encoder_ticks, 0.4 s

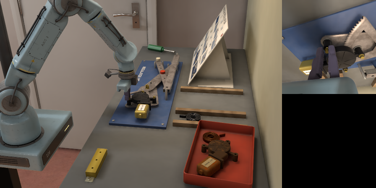R joints -24 30 14 116 -23 40 39, 429 255 55, 0 0 -100, 6 100 0, 12. Torso joints 572. Base. Camera 769 -1006 727, -19 87 -46, 98 20 -4
1776,2393,2206,3369,1792,2507,2489,12,572,0,0,2048

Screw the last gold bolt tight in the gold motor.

1886,2408,2345,3380,1665,2527,2031,12,572,0,0,2048
